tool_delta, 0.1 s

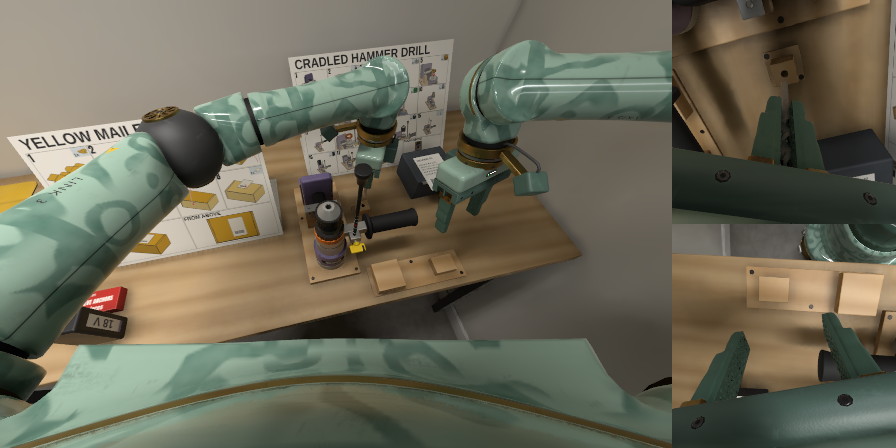R 216 363 233, 11 97 -20, -88 0 -48, 65. L 71 419 363, 1 100 0, 25 0 97, 7. Base. Camera 554, 0 86 51, 100 0 0

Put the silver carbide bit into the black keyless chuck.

R500500500 L503492449501500491493 B500500500
